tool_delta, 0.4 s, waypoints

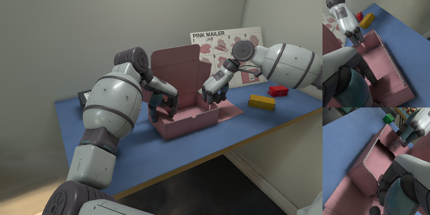R 213 503 805, -3 98 22, -91 7 -42, 0, tips 24 25 133, 29 35 97, 5 37 99. L 9 480 687, -4 100 -2, -88 -5 -48, 32, tips 22 -21 154, 22 -92 154, 9 -54 84. Base. Camera 541, 0 54 84, 100 0 0

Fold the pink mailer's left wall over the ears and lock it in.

R501500510501500500501t500500500i501508513m504509505 L498499502500501500498t500497500i500499500m500500505 B500500500
